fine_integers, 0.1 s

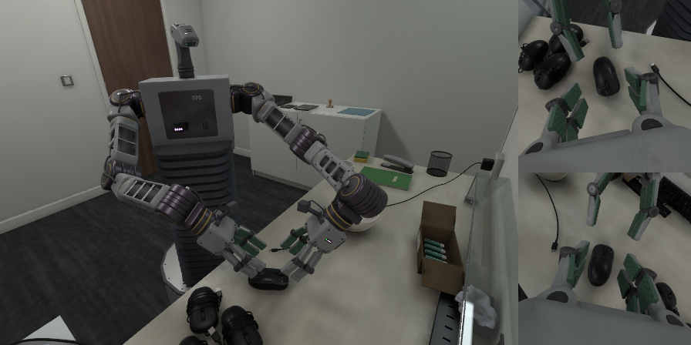R 680 203 85, 12 73 -67, 99 -16 1, 60. L 697 291 83, -10 -63 -77, -99 16 0, 74. Camera 1167 181 544, -90 8 -42, 11 99 -4
67969,20297,8469,-18795,-16020,-8449,6007,69705,29114,8324,16525,-19413,5946,7366

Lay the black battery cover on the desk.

67967,20291,8457,-18795,-16019,-8448,6008,69455,28226,7126,16528,-19412,5945,7364
